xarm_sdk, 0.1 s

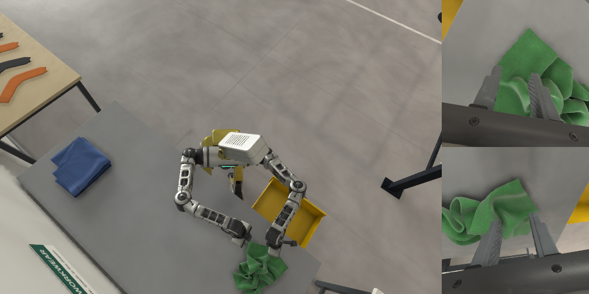R 520 70 938, 24 39 -89, -84 55 1, 36. L 584 226 926, 31 31 -90, 88 -44 16, 36. Base. Camera 578 -143 2217, -42 8 -91, 5 100 6
right.set_servo_cartesian([520.1, 70.4, 937.6, 179.2, 27.1, -123.6])
right.set_gripper_position(278)
left.set_servo_cartesian([584.0, 226.3, 926.2, 170.2, -24.4, 67.4])
left.set_gripper_position(276)
base.move(0.0, 0.0, 0.0)

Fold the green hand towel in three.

right.set_servo_cartesian([523.7, 78.4, 929.5, 179.3, 27.8, -121.0])
left.set_servo_cartesian([591.5, 228.7, 922.1, 172.3, -26.7, 59.5])
